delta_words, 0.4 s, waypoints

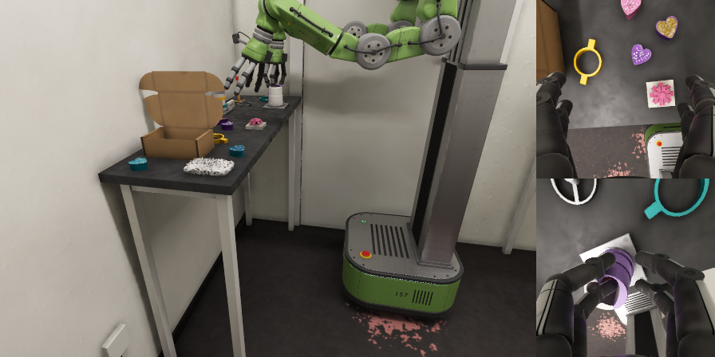R 20 222 1437, -10 100 2, 58 4 81, 21, tips 18 -18 146, 18 18 147, -18 19 146, -18 -18 147. L -85 165 1030, -42 91 5, 36 11 92, 126, tips 18 74 147, 18 -74 147, -18 -74 147, -18 74 147. Base. Camera 1115, -1 43 90, 100 3 0

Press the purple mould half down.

R left 1 near 4 tipaway 2 ccw 3 tipright 3 open 1t500500500i500500500m500500500r500500500 L left 1 down 1 B500500500
